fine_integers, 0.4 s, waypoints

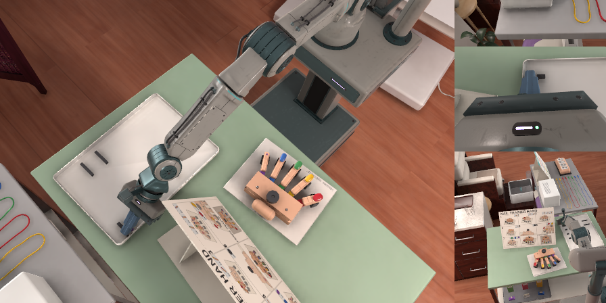R 903 31 870, 71 8 -70, 11 -99 0, 0. Base. Camera 929 329 1904, -33 -24 -91, -71 70 7
90324,3116,86960,-28527,-1574,-12000,0,0,0,0

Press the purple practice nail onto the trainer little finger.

88219,2960,87012,-28546,-1574,-11949,0,2,1,2
